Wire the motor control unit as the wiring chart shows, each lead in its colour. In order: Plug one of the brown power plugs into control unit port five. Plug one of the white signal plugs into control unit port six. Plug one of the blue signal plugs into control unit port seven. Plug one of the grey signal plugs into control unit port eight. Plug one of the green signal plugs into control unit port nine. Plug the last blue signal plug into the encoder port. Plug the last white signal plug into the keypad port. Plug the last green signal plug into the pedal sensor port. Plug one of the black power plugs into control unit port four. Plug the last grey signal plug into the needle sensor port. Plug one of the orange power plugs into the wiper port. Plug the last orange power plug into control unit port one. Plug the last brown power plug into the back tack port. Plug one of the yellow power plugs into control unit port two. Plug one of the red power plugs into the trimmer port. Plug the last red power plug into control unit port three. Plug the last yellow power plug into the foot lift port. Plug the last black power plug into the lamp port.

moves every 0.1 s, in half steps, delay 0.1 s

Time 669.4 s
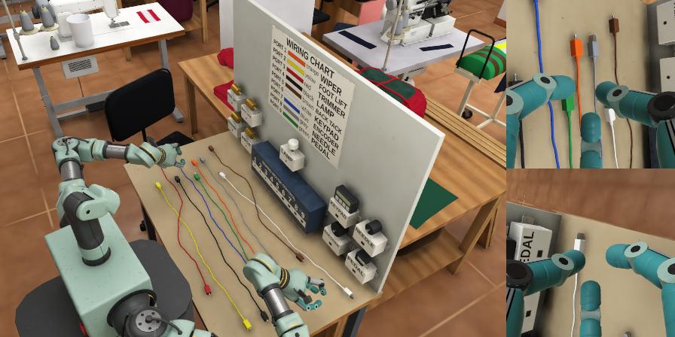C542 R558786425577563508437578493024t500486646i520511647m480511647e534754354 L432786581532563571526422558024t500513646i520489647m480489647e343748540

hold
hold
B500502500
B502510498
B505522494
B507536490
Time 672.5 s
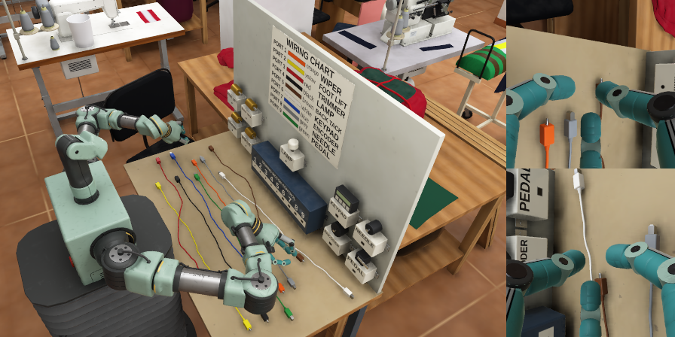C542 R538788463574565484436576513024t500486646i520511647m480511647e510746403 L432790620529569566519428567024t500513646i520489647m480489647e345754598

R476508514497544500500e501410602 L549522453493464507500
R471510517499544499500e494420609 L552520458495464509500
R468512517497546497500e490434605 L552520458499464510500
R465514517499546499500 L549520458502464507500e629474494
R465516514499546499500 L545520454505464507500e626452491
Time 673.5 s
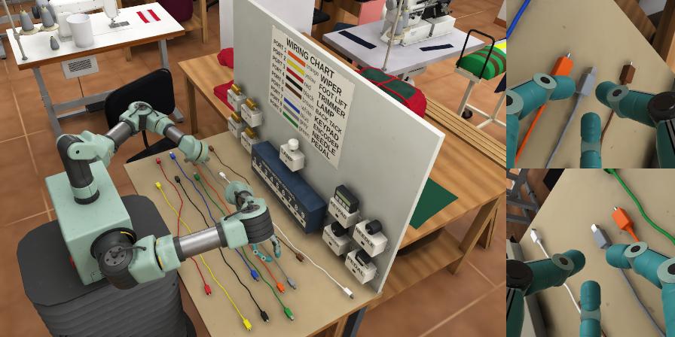C542 R526796468550563440459578547024t500486646i520511647m480511647e507724441 L448801601487569571489427568024t500513646i520489647m480489647e395747596

R485562484501536499500 L504530463514470502500e589464457
R495562476501526499500 L498536485510478501500e558492469
R503552473e504536498 L494536500e524512486
R505534480501504501500e508536486 L492526509
hold
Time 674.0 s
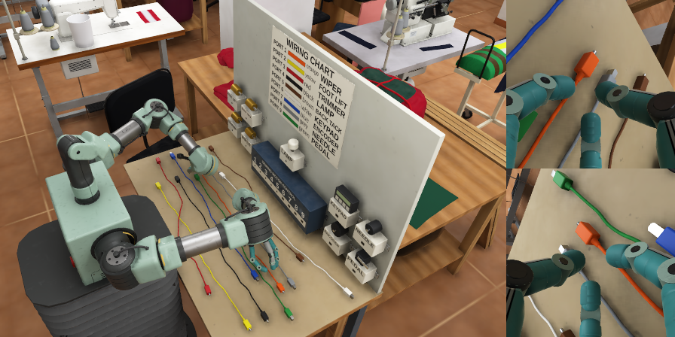C542 R524809464537563432470578555024t500486646i520511647m480511647e506732446 L448808597475563574479422559024t500513646i520489647m480489647e411740589

hold
L499498499
hold
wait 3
R497496500 L499496499
hold
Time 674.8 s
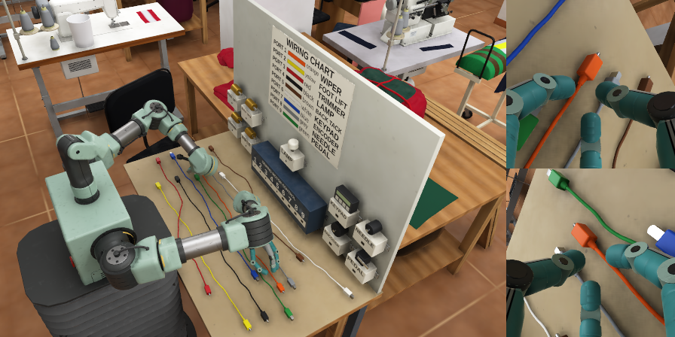C542 R524809464537563432469578555024t500486646i520511647m480511647e507734445 L448809597475563574479422559024t500513646i520489647m480489647e411741590

hold
hold
R507504487500494500500 L495504509
R513510474500488500500 L491512522500502500500
R521518460499482499500 L486522533
R525520452500482497500 L483524539
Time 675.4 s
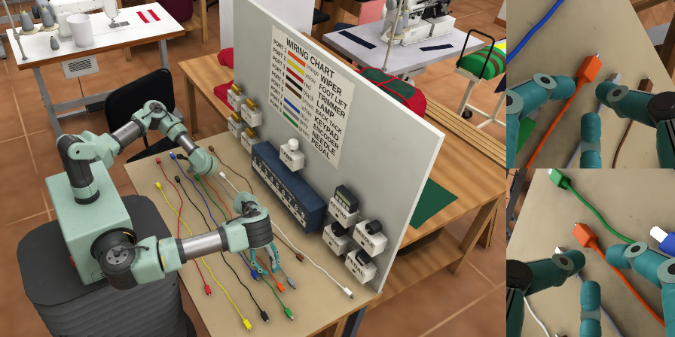C542 R525810463539563433468578554024t500486646i520511647m480511647e508734443 L448810599475563574480422560024t500513646i520489647m480489647e409742590

R525520455500486497500 L483522536
R521520462 L487516532
R517514472 L491510522
R513512480 L494508516
hold
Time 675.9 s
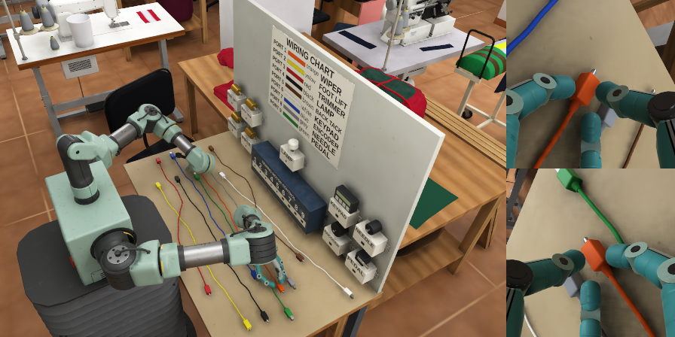C542 R531814455545562436464578551024t500486646i520511647m480511647e510739433 L445815606475563574480422560024t500513646i520489647m480489647e403748593

hold
hold
hold
Li486508498m514508498
Li479512488m521512488
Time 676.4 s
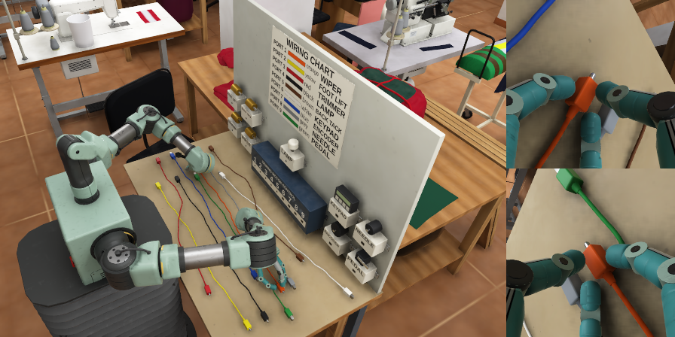C542 R532815454546562436464578551024t500486646i520511647m480511647e510740432 L445815607475563574480422560021t500513646i518490647m482490647e402749593

Li479512488m521512488
Li479510486m521510486
Li477505486m523505486
Li475502486m525502486
L499496499t500498500m524501486
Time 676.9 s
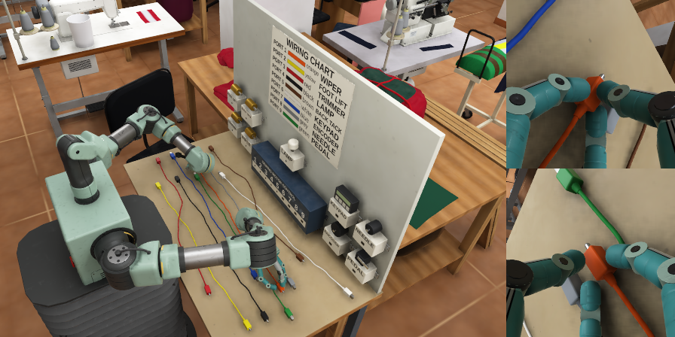C542 R532815454546562436464578551024t500486646i520511647m480511647e510740432 L445815607475563574480422560011t500514647i514498644m487498643e402749593

hold
Lt500497500m524503486
hold
hold
hold
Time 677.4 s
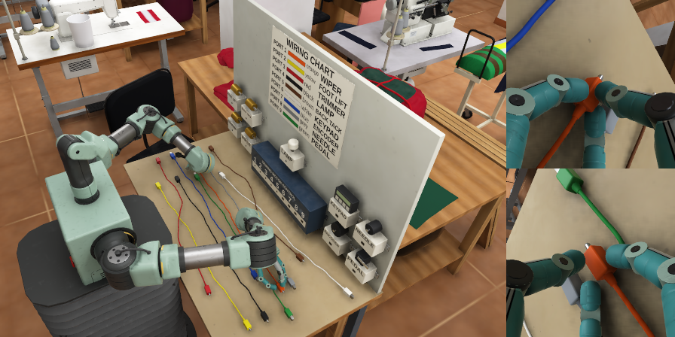C542 R532815454546562436464578551024t500486646i520511647m480511647e510740432 L445815607475563574480422560010t500513647i514497644m488497643e402749593

Ri486492497m514492497
Ri479488488m521488488
Ri479488488m521488488
Ri479490486m521490486
Ri477495486m523495486
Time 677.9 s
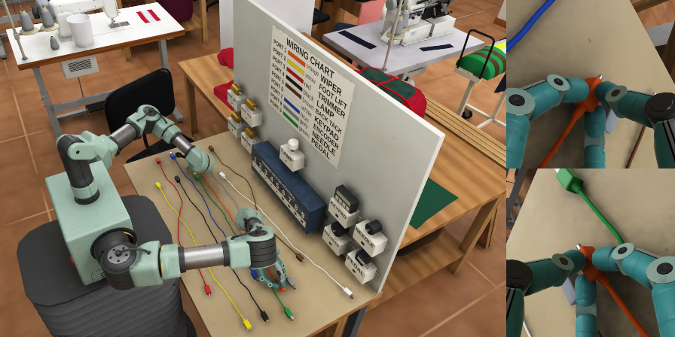C542 R532815454546562436464578551011t500486646i514502644m487502643e510740432 L445815607475563574480422560010t500513647i514497644m488497643e402749593

Ri476498486m524498486
Rt500502500m524499486
Rt500503500
hold
hold
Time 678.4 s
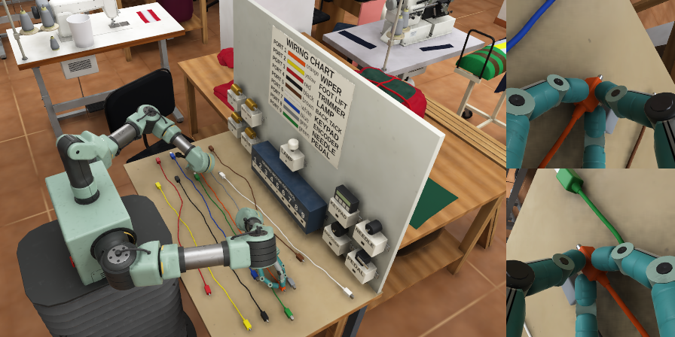C542 R532815454546562436464578551010t500487647i514502643m488502643e510740432 L445815607475563574480422560010t500513647i514497644m488497643e402749593

hold
R497484497 L498482496
R496470499 L498466496
R493450499 L495444493500498500500
R487436499e498454496 L488428489500496500500
R476420500 L471414484500492500500
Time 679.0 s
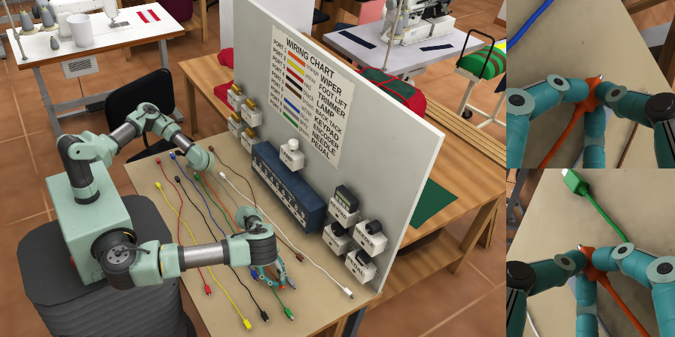C542 R531810454546562437464578551010t500487647i514502644m488503643e510734432 L444810607475563574480422560010t500513647i514497644m488497643e402743594

R459412497501502501500 L451406479500488500500
R437416494500504503500 L428418475501484501500e473412505
R420430489 L408438472501480501500e469428504
R405456485499506501500 L393466469501478501500
R397480481 L386482468500478500500
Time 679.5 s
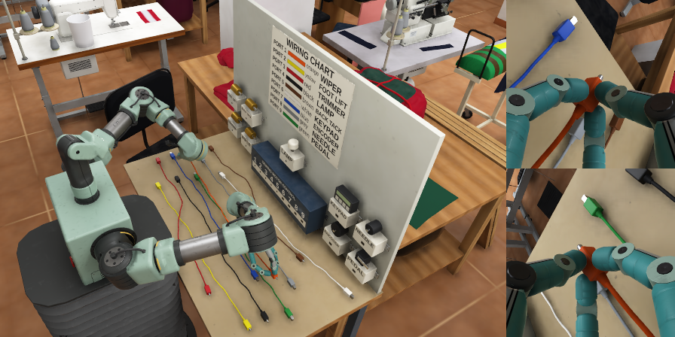C542 R520795453544563436464577552010t500487647i514502644m488503643e507717433 L432794602469563571474422557010t500513647i514497644m488497643e396726595

R393500480500506500500e485478540 L383498468500478500500
R397516479499506501500e488498546 L384510469499480501500
R414542481e496532545 L397538473500484503500
R434568483 L416562479500490503500
R456582486 L437580485
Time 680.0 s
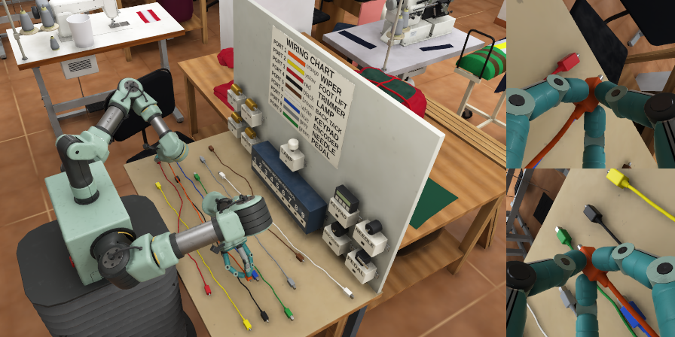C542 R501796450542563435466578553010t500487647i514502644m488503643e505715441 L410795597460563567467422554010t500513647i514497644m488497643e388722597

R471580490 L457582490500496500500
R484566491 L473570494e495566509
R493552493 L484554496e495558506
R498538493 L493538499e492544506
R500526494 L494528500e494532503
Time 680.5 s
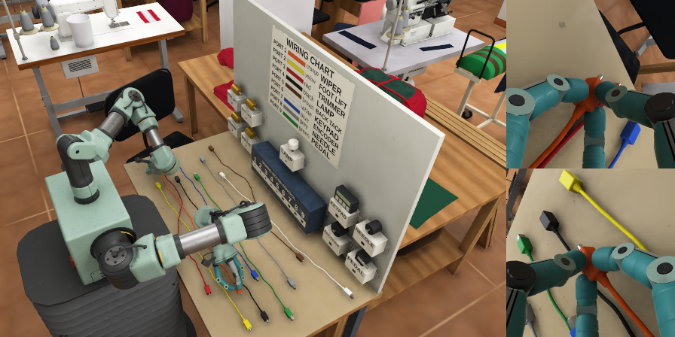C542 R495812448542563434466578552010t500487647i514502644m488503643e506730447 L401812595458563566466422553010t500513647i514497644m488497643e387736599

R500514494 L497516500
R500506497
hold
hold
hold
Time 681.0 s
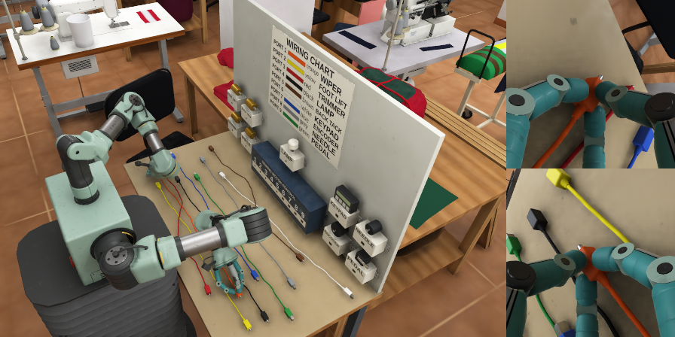C542 R495815447542563434465578553010t500487647i514502644m488503643e506732447 L401815596458563565466422553010t500513647i514497644m488497643e386738599

Lt500501499i495499496m505499496
Lt500502498i510494498m490494498
Lt500503498
Li510495498m490495498
Lt500500501i507495501m491494501
Li501497503m498497504
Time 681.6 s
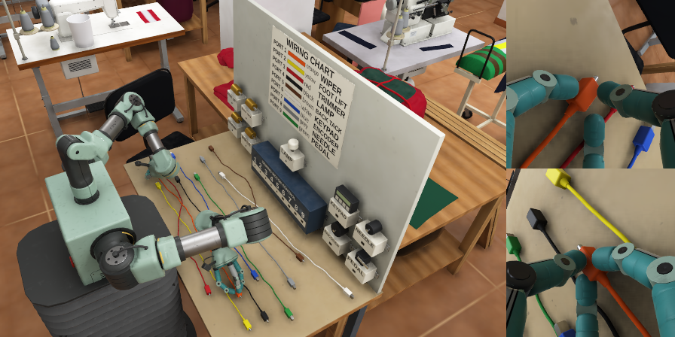C542 R495815447542563434465578553010t500487647i514502644m488503643e506732446 L401815596458563565466422553024t500515645i522492642m479492641e386738599

Lt500498501i497498504m502498504
Lm504500504
Li496500502m504500502
hold
hold
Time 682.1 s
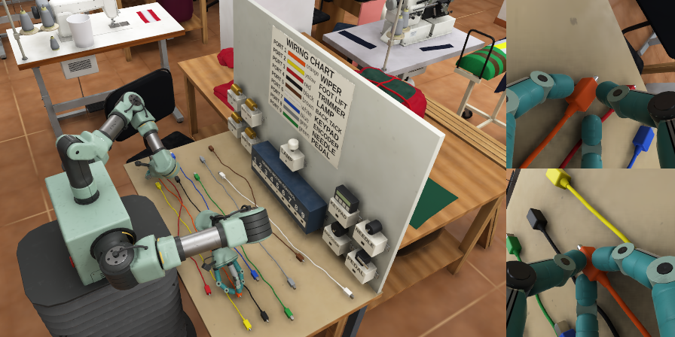C542 R495815447542563434465578553010t500487647i514502644m488503643e506732446 L401815596458563565466422553025t500514646i522489646m479489646e386738599

hold
hold
Rt500498499i510506498m490506498
hold
Rt500497499
Rt500499500i511506500m488507500
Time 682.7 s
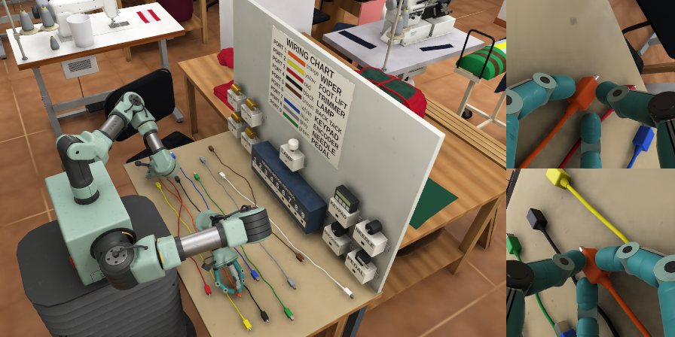C542 R495815447542563434465578553020t500486646i520507641m482507641e506732446 L401815596458563565466422553024t500514646i520489646m480489646e386738599

Rt500501500i502504503m496504503
Ri498502504m501502504
Rt500501501i495501504m505500504
Rm505499503
Ri497500501
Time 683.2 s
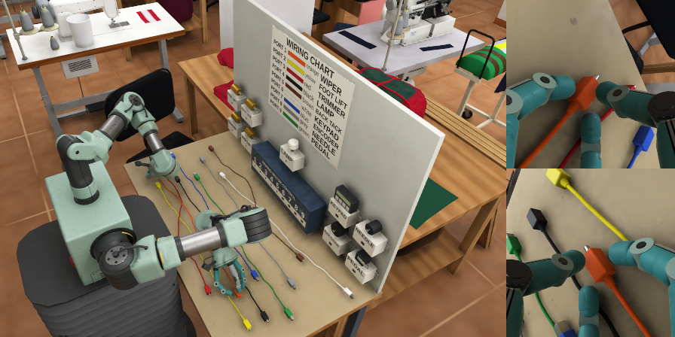C542 R495815447542563434465578553027t500486646i523511645m477512645e506732446 L401815596458563565466422553024t500514646i520489646m480489646e386738599

hold
hold
hold
R493478510 L504484490
R493460526e492472514 L512470481
R509446555 L529458469
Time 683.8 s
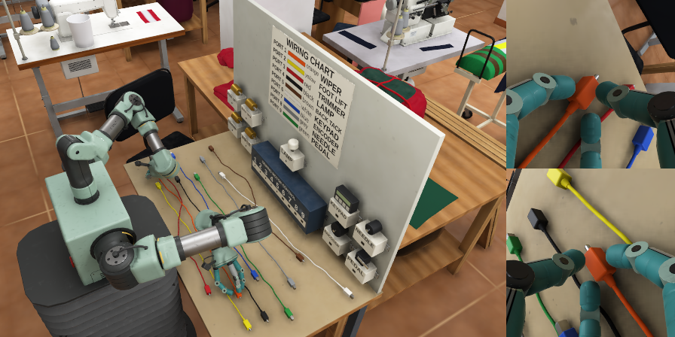C542 R495813449542563434465578553024t500486647i520511646m480511646e505730448 L401814595458563565466422553024t500514646i520489646m480489646e388737599

R537446578m500501500 L544454461
R566456594 L559460459501498499500
R580464599 L572468460501496499500
R589474598e490512529 L578478463
R589478598501498499500e490526532 L581482463500496500500
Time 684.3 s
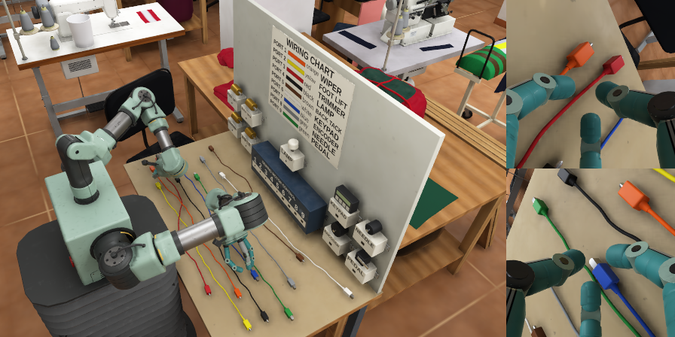C542 R505804466541563434465578553024t500486647i520511646m480512646e503724452 L412807588458563565465422552024t500514646i520489646m480488646e399730594

R591482595e489538536 L581484463
R594486595501496499500e485548543 L581484463500496500500
R598490591501494499500e483562545 L581486463
R602496587501490499500 L579490464500496500500
R602508572503490497500 L578500466
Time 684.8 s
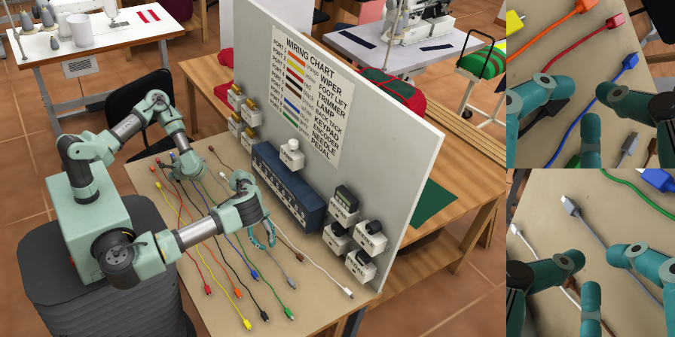C542 R527802488542563435464577552024t500486647i520511646m480512646e499734462 L431804580456563564464422551024t500514646i520489646m480488646e418726584

R597520554503488497500 L572504469e555522461
R573534524 L560508474500498500500
R548542498500494497500 L546506480
R522532488 L526504486
R508518488 L512500492499500499500
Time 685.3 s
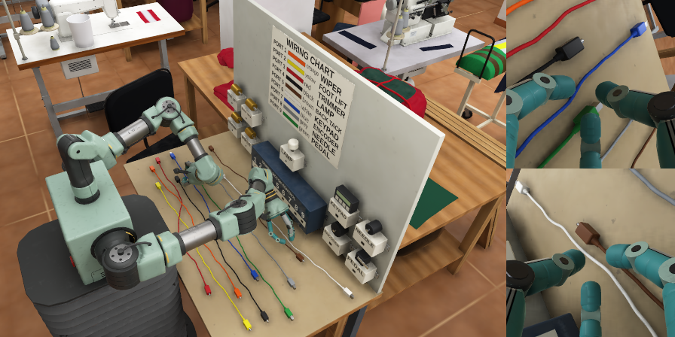C542 R542808495546563437462577551024t500486647i520511646m480512646e496748466 L443806575454562563463422550024t500514646i520489646m480488646e427729577

hold
hold
hold
hold
R505504486500498500500
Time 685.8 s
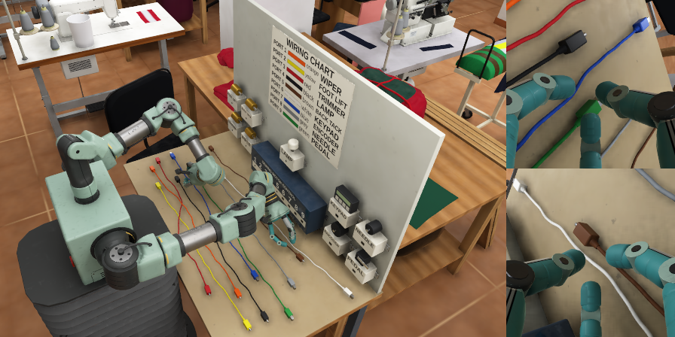C542 R542809494547563438463578551024t500486647i520511646m480512646e497749466 L443806575454563563463422551024t500514646i520489646m480488646e427730577

R516510474500496500500
R525520461500494500500
R532524456
R527522459
R523518467
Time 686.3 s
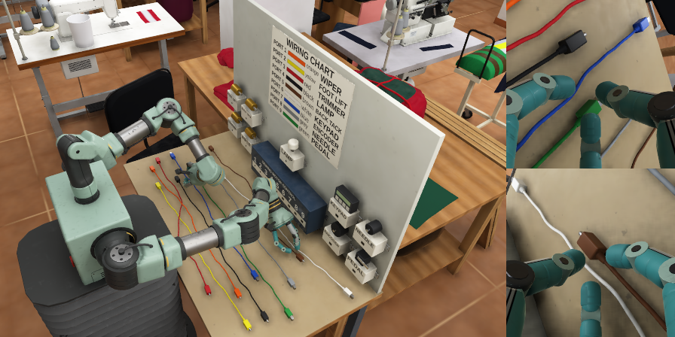C542 R547813489548563439461578550024t500486647i520511646m480512646e499751461 L443806575454563563463422551024t500514646i520489646m480488646e427730577

R515512475
R511508483
hold
R501500493
hold
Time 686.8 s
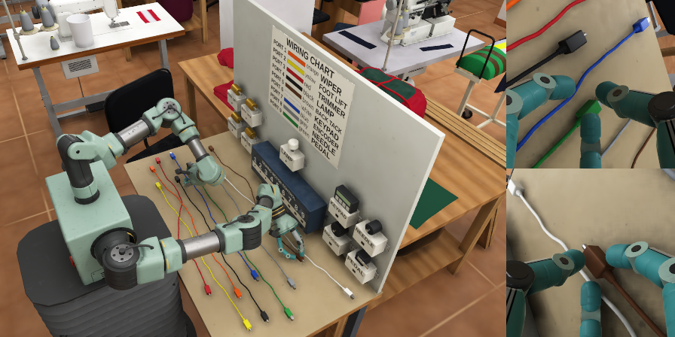C542 R550815485548563439461578550024t500486647i520511646m481511646e501753457 L443806575454563563463422551024t500514646i520489646m480488646e427730577

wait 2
Ri489494501m511494501
Ri479488488m521488488
Ri479488488m521488488
Ri479489487m521489487
Ri477495486m523495486
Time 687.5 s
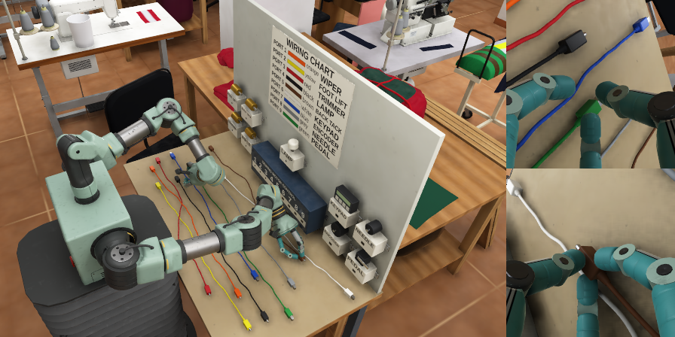C542 R550816484548563439461578550012t500486647i514503644m487503644e501754457 L443806575454563563463422551024t500514646i520489646m480488646e427730577

Rt500502499i475498486m525498486
Rt500503498i475499485
Rt500504497
Rt500504497m524498485
hold
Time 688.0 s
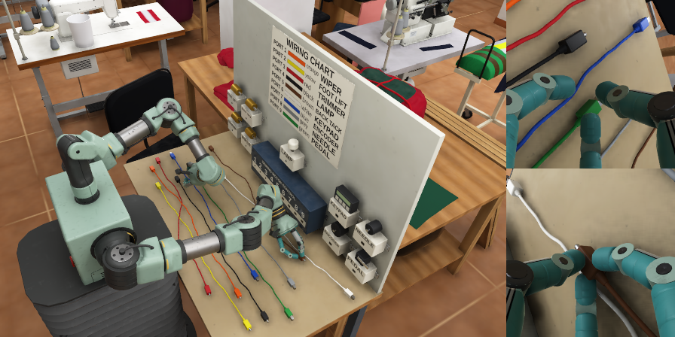C542 R550815484548563439461578550011t500486646i513503644m488502644e501754457 L443806575454563563463422551024t500514646i520489646m480488646e427730577

hold
hold
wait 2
R496496496
hold
R496496496
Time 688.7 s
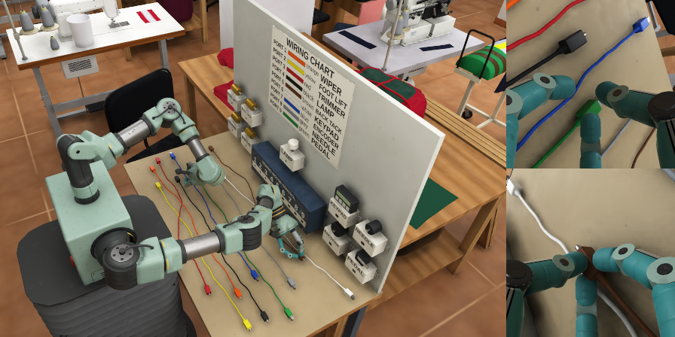C542 R550815484548563439461578550010t500488645i513503644m487503643e501753457 L443806575454563563463422551024t500514646i520489646m480488646e427730577

hold
hold
R490474505 L493492502
R484454515500496500500 L489488506500500497500
R470438535501486499500 L481480512497498494500
R458442551501474496500 L477476516495498493500
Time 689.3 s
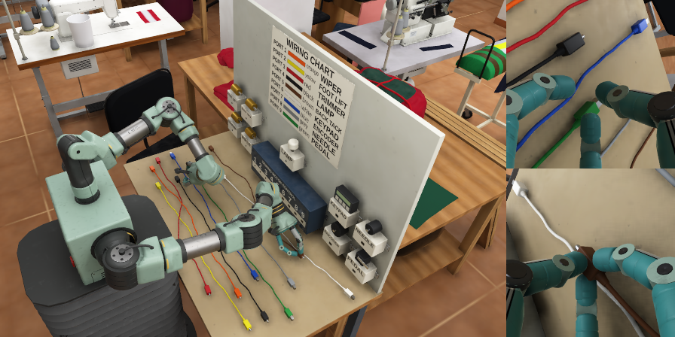C542 R549811486549563440461578549010t500488645i513503644m487503643e501751457 L443805576455563563462423551024t500514646i520489646m480488646e426729578

R451456561501464493500 L474474519495498493500
R453472563502458491500 L474474522495500493500
R454484561502456491500 L477472525495500493500
R454490561504454493500 L481472526
R454492564504454493500 L483472528497500494500
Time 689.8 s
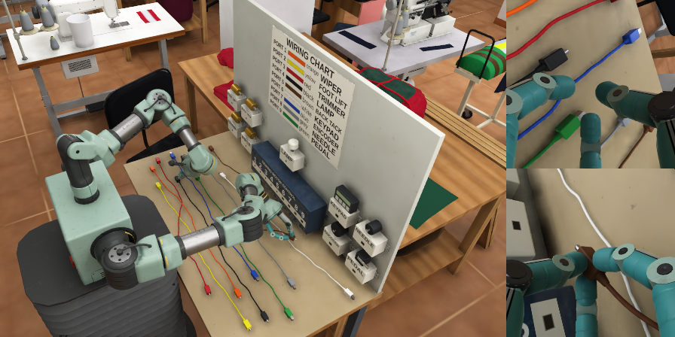C542 R540804499566561456453579539010t500488645i513503644m487503643e502744458 L438800580458568560458427554024t500514646i520489646m480488646e417725584

R455490567501454493500 L484474529497500494500
R452492570501456493500e489522517 L486474530497500494500
R451490574501456493500 L487474532496500496500e460504523
R451490574501454493500 L491476533
R455488573500454494500 L497478533
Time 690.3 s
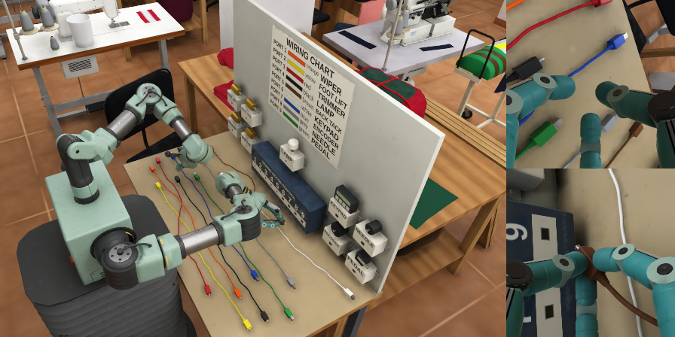C542 R530803517580557484446582521010t500488645i513503644m488503643e500747461 L435795588460571558455430556024t500514646i520489646m480488646e406722590

R456488568498454496500 L506482532
R459488565499454499500 L514486532501500501500
R464486557497454500500 L522492529503500503500
R467484551496454502500 L526498524506502505500
R472482542496454502500 L532502521507502507500
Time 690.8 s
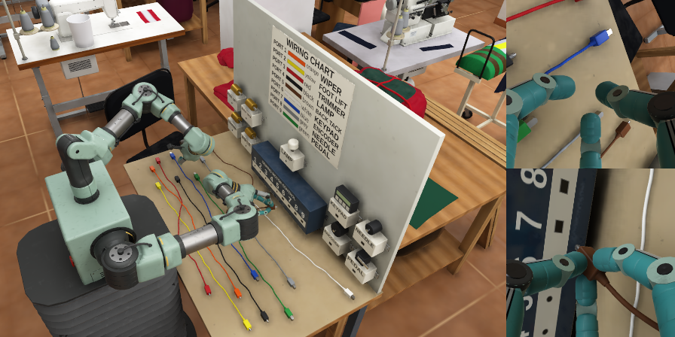C542 R523801530583556507444583503010t500488645i513503644m488503643e499748463 L437793594460571558456429556024t500514646i520489646m480488646e404723591

R476482538494454503500 L532504519506500508500
R480484533493454505500 L535506516506500508500
R484486532492456506500 L533508514506500508500
R493494531493460507500 L532508513506500505500
R504502531495466506500 L527506512506500505500
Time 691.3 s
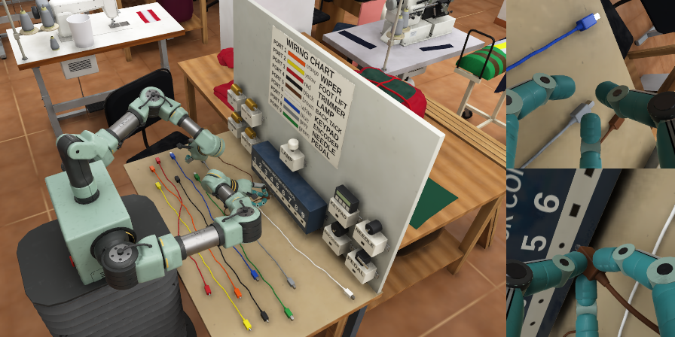C542 R518799539575559530444580480010t500488645i513503644m488503643e501746459 L444795599456566561461425553024t500514646i520489646m480488646e411725588

R517512526497478503500 L522504509
R523520519499488501500 L516500506503502503500
R517516511 L509500502
L504498498501500501500
hold
